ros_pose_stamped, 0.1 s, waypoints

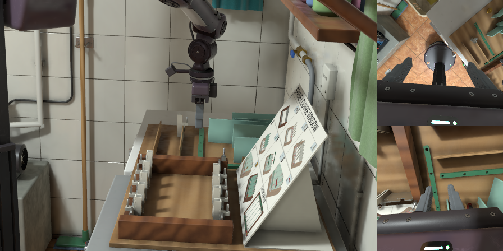R 353 -391 138, 0 0 -100, 71 71 0, 30. L 483 36 478, 0 0 -100, 0 -100 0, 110. Base. Camera -783 -1547 669, 65 69 -32, 73 -68 4
right_pose: {position: {x: 0.3525, y: -0.3908, z: 0.1377}, orientation: {x: -0.382, y: -0.924, z: 0.000, w: 0.001}}
right_gripper: {position: 0.0301}
left_pose: {position: {x: 0.4825, y: 0.0356, z: 0.4783}, orientation: {x: -1.000, y: 0.000, z: 0.001, w: 0.001}}
left_gripper: {position: 0.1100}
base: {forward: 0.0000, left: 0.0000, turn_left: 0.000}

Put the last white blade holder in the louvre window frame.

right_pose: {position: {x: 0.3837, y: -0.3349, z: 0.1388}, orientation: {x: -0.382, y: -0.924, z: 0.002, w: 0.001}}
left_pose: {position: {x: 0.4828, y: 0.0361, z: 0.4782}, orientation: {x: -1.000, y: 0.000, z: 0.000, w: 0.000}}
base: {forward: -0.0004, left: 0.0001, turn_left: 0.000}
